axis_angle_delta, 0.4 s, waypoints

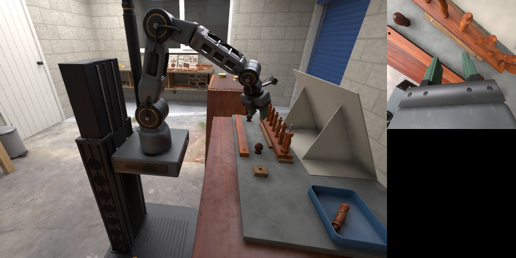R 495 49 130, 35 29 -89, 70 -71 5, 44. Base. Camera 316 -665 398, -11 89 -44, 99 13 0

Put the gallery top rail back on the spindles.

position: -4.3 2.4 -1.2; rotation: -0.47 0.28 0.84 37.0; gripper: 5.8
